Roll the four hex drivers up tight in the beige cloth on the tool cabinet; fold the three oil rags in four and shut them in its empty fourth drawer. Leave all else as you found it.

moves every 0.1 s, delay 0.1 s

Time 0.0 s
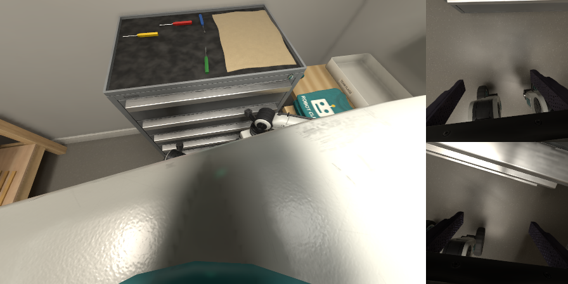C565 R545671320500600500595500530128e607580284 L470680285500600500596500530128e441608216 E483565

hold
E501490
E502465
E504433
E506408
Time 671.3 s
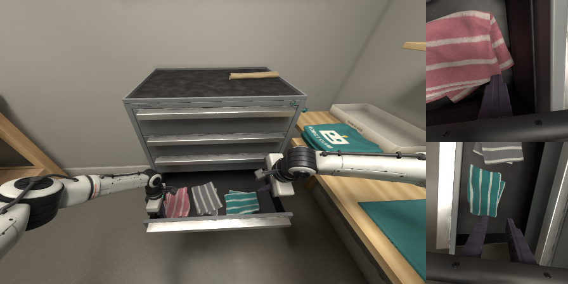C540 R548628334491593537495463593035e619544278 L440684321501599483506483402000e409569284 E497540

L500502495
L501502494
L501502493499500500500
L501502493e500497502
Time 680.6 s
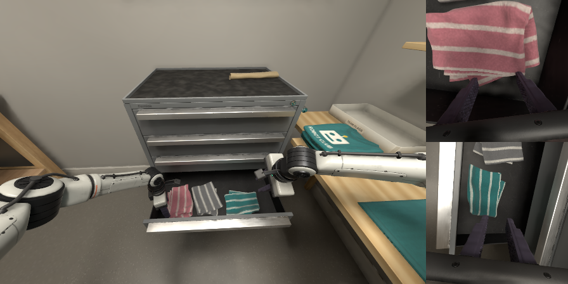C540 R548628334491593537495463593035e619544278 L441684334500600501534501406073e410570284 E497540

L500503500500500500497
L500504500
hold
L499503500500500501509
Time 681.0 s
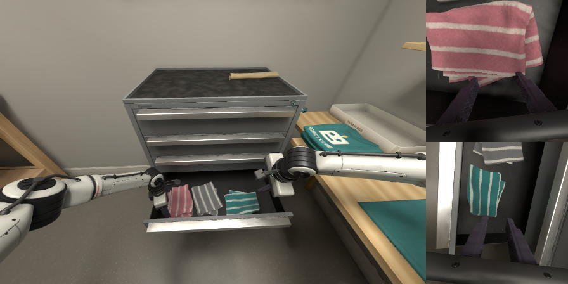C540 R548628334491593537495463593035e619544278 L441684334500600500534500406073e410570284 E497540

L499503500500500501505
hold
L500503501
hold
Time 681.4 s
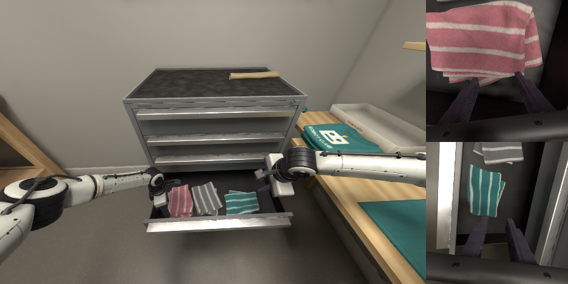C540 R548628334491593537495463593035e619544278 L441684334500600499534500406077e410570284 E497540

L500503500501500500505
Le501498502
L500503500501500501505
hold
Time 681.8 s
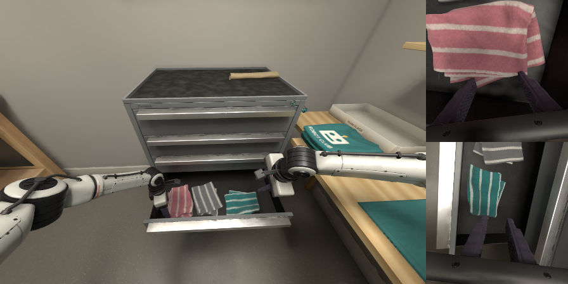C540 R548628334491593537495463593035e619544278 L441684335500600500534500406086e411569285 E497540

L500503500500500500505
hold
L500503500501500501504
L500503501501500501500
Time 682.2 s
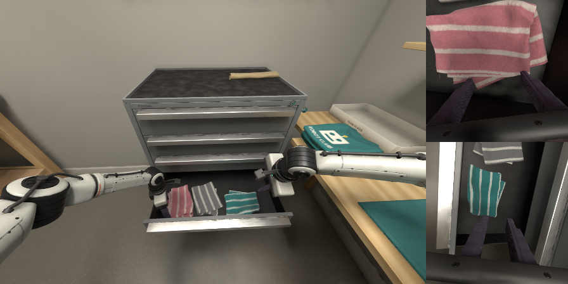C540 R548628334491593537495463593035e619544278 L441684335500600500534499406092e411569285 E497540

L500503501500500501505
hold
L500503500501500500505
hold
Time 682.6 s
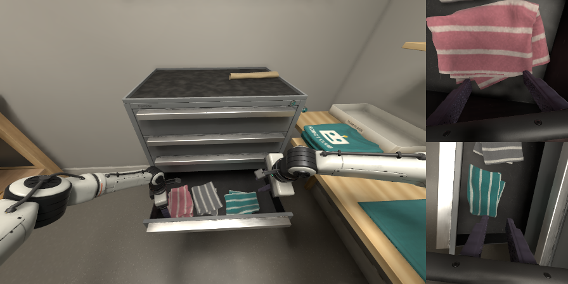C540 R548628334491593537495463593035e619544278 L441684335500600500534500406105e412570285 E497540

L500503500501500501504
L501503501
L501503501500500500505
hold
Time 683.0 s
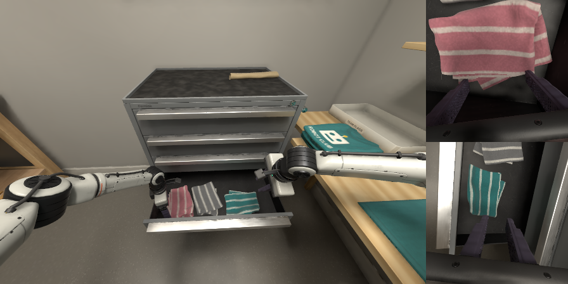C540 R548628334491593537495463593035e619544278 L441684336500600500534500406109e412570285 E497540

L500503500501500501500
hold
hold
hold
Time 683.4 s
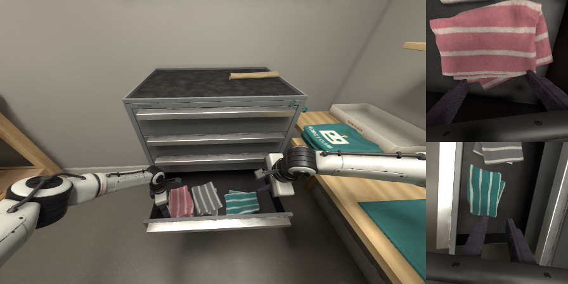C540 R548628334491593537495463593035e619544278 L441684336500600499534500406114e412570285 E497540

L500502500501499500500
L500500500
L500496500501498501500
L499493500501497501497
L499492501500496500500
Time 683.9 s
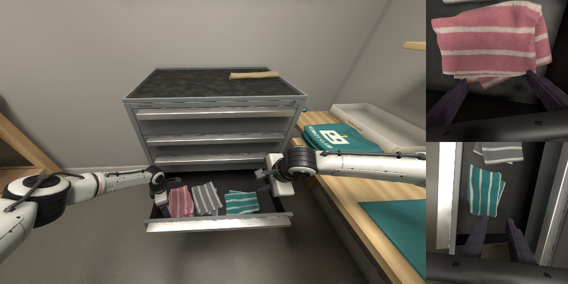C540 R548628334491593537495463593035e619544278 L441683336500600500536500407114e412569285 E497540

L499494500500497500493
L500496498500498500500
L500497496499499499493
L501497495498500499500
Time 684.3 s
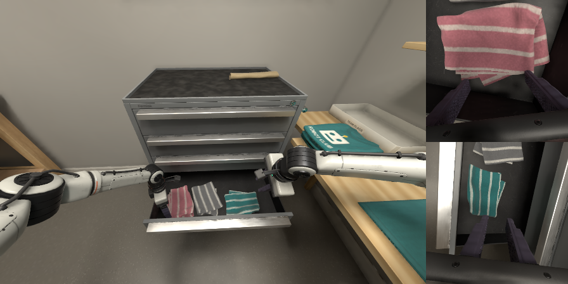C540 R548628334491593537495463593035e619544278 L441680335500600499540499408100e409567285 E497540

L501498495498500500493
L501499494499500500500
L501500494500500500493
L501501495
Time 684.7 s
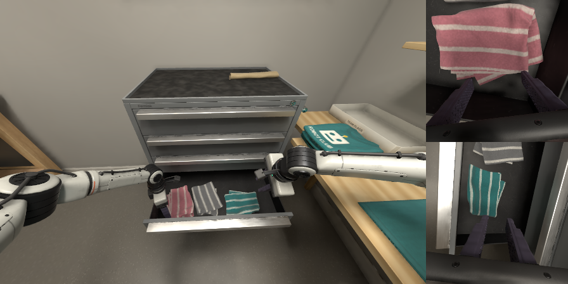C540 R548628334491593537495463593035e619544278 L441680332500600498540498408086e408566284 E497540

L502502495500500500493
L501503496
L501503497500500500493
L501504499
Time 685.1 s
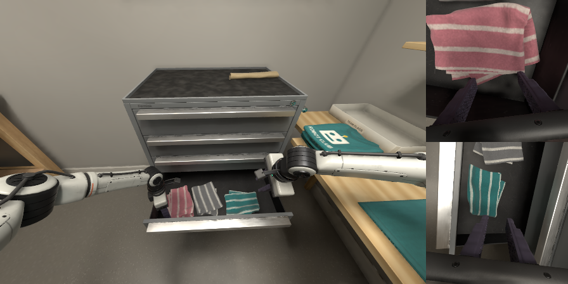C540 R548628334491593537495463593035e619544278 L442681331500600498540498408072e407567284 E497540

L500505500
L500505500
L500506500
L500507500
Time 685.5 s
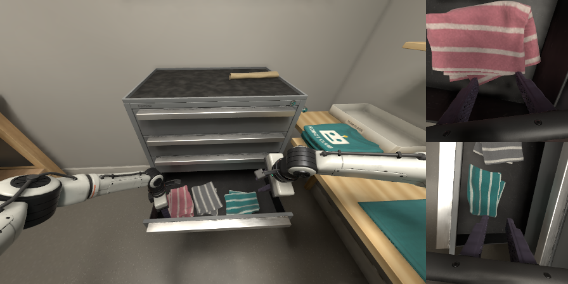C540 R548628334491593537495463593035e619544278 L442683331500600498540498408072e409568284 E497540

L500507500500500500497
L500505500
L500506499
hold
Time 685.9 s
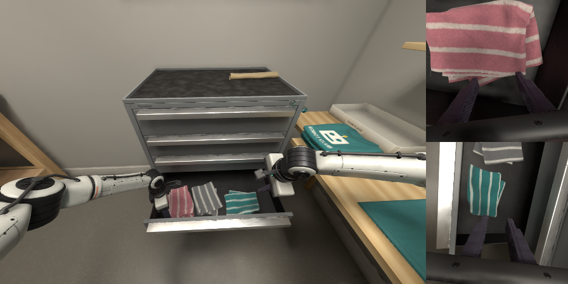C540 R548628334491593537495463593035e619544278 L442684331500600499540499408070e409569284 E497540

L499506498499500500506
L499506500
L499506501499501500511
L499506500
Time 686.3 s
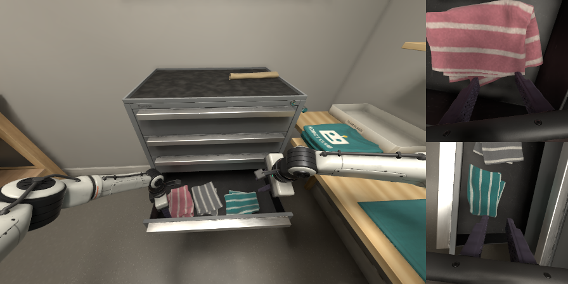C540 R548628334491593537495463593035e619544278 L442684332501600498540498408075e410570284 E497540

L499506500499500500510
L499506500
L499506500499500501505
L499506500
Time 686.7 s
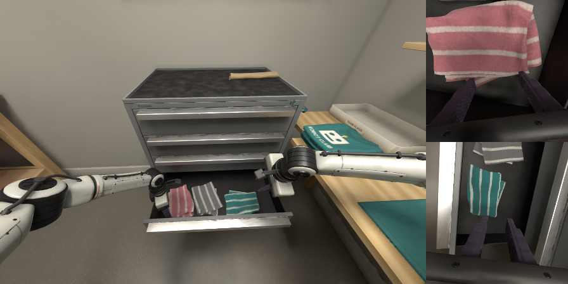C540 R548628334491593537495463593035e619544278 L442684333501600499540499408089e410570284 E497540

L499506501499500500506
L499506501
L499505500498500500505
L499505500
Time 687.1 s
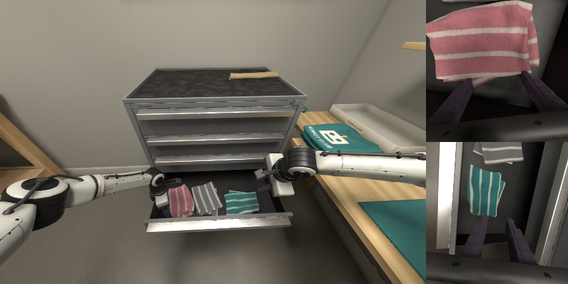C540 R548628334491593537495463593035e619544278 L442684335501600499540499408100e411570284 E497540

L499505500499500500505
L499505500
L499505501498500500505
L499505501
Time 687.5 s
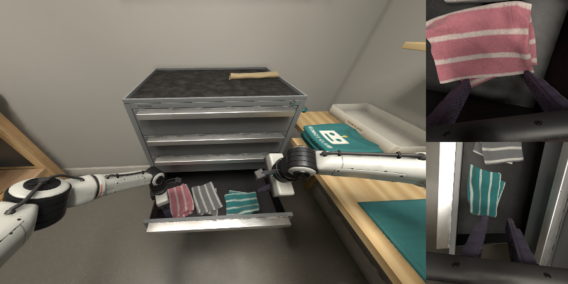C540 R548628334491593537495463593035e619544278 L442684336501600500539499408109e412571285 E497540

L499505500498500501506
L499505500
L499505500
hold
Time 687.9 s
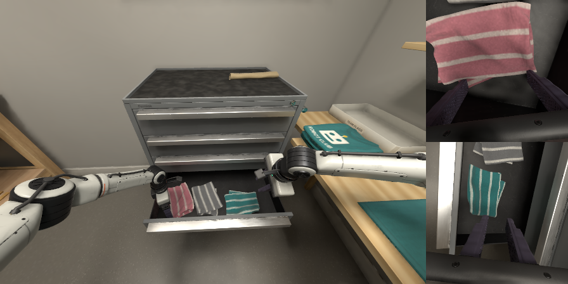C540 R548628334491593537495463593035e619544278 L442684337500600499540499408115e413571285 E497540

L499505498
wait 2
L499504498
L499502498
L499497498499500500500
L499492498499500500497e495491502
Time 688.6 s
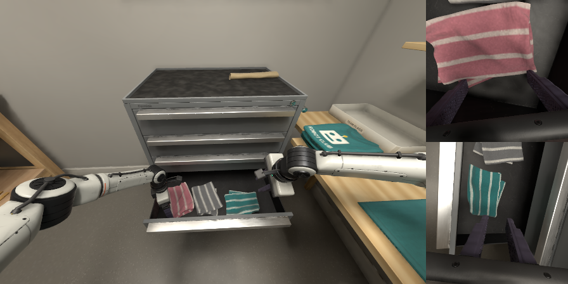C540 R548628334491593537495463593035e619544278 L442684336500600499540499408115e413571285 E497540

L499487499
L501485499500501500493
L502483499501503500500
L504481500502505499500
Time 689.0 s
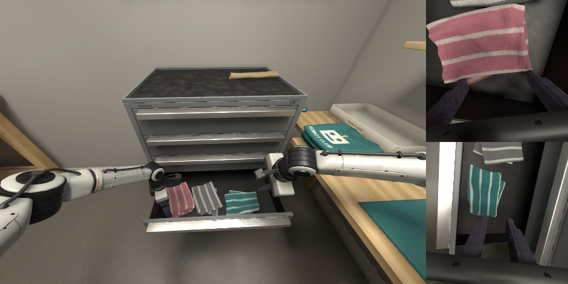C540 R548628334491593537495463593035e619544278 L442677336500600500538500407108e409565286 E497540

L507479500503507499493
L509477500503507500500
L512475500502506500493
L513474500502506499500e494481502
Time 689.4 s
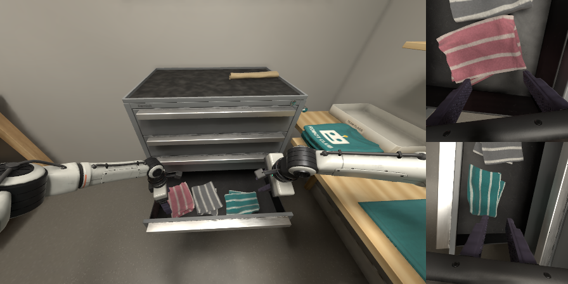C540 R548628334491593537495463593035e619544278 L445668336501600504529503404094e405560285 E497540

L510480499502505499493
L506488499
L503495499500501500493
hold
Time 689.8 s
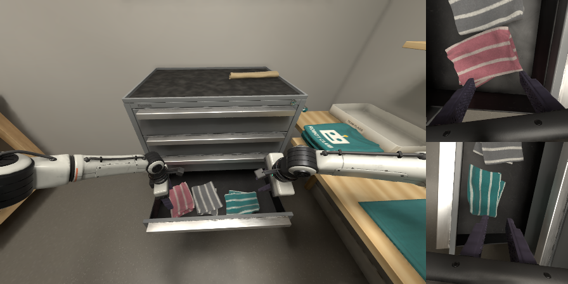C540 R548628334491593537495463593035e619544278 L449660336502600506524506403080e403554286 E497540

L500500500500500500493
hold
R500501500500500500503 L500500500500500500493
R498501500 L500500498500501500500
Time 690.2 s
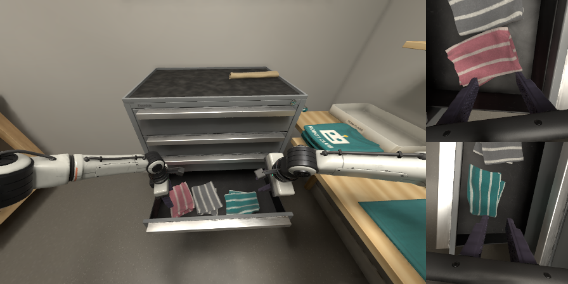C540 R548628334491593537495463593035e619544278 L449660336502600506524506403066e403554286 E497540

R495503500499499500508 L501500495500502500493
R491505500497499499500 L501499491500503500500
R487507499496499499505 L501499488500504500493
R485508499496499499500 L501499486500505500500
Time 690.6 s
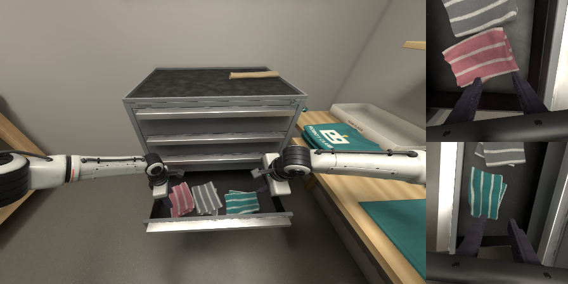C540 R544630333491594533493466594048e616544282 L450660332502600506519506402052e401553285 E497540

R485509500496499499505 L501499486500505500493
R485509499496499499500 L501499487499505500500
R486509499497499499505 L500500488499505500493
R487509499496499500500 L501500488500504500500
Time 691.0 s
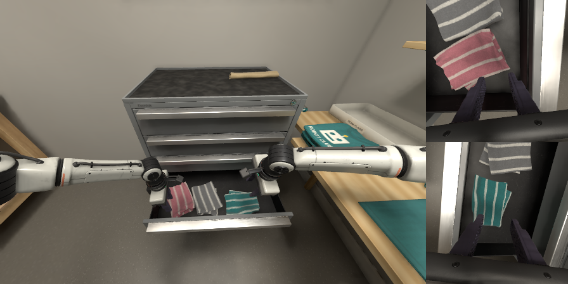C540 R539633333493596528491471595058e610546286 L450660327502600506512505401038e399552284 E497540

R487509500496499500506 L501500488500503500493
R487510500496499499500 L500501489
R487510500496499499505 L500502490500501500493
R487510500497499499500 L501502490500502500500e498497499
